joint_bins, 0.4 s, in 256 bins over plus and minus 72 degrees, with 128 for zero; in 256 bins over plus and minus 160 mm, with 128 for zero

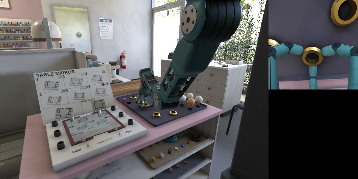R joints 16 30 79 -12 -71 -162, 582 -164 14, 0 -1 -100, -83 55 0, 43, tips 0 -32 138, 25 14 136, -25 14 136. Torso joints 696. Base. Camera -177 359 427, 82 -48 -30, -51 -86 -2

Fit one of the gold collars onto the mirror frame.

116 121 155 125 107 129 49 128 128 128 128 128 128 128 128 128 128 128 128 128
